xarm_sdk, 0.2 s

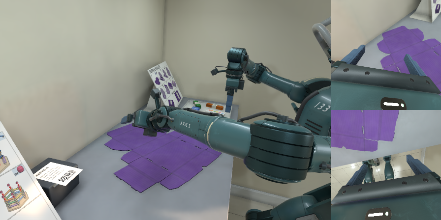R 377 -177 188, 0 0 -100, 0 -100 0, 110. L 657 119 162, 69 -56 -46, -72 -61 -33, 110. Base. Camera 357 757 480, 29 -89 -35, -94 -33 5
right.set_servo_cartesian([376.7, -177.4, 188.3, 179.9, 0.0, 0.0])
right.set_gripper_position(850)
left.set_servo_cartesian([657.0, 119.3, 162.3, -144.0, -55.5, -80.2])
left.set_gripper_position(850)
base.move(0.0, 0.0, 0.0)

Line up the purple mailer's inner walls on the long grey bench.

right.set_servo_cartesian([376.7, -177.5, 188.5, 180.0, 0.0, 0.0])
left.set_servo_cartesian([667.4, 138.6, 122.9, -161.5, -43.6, -58.0])
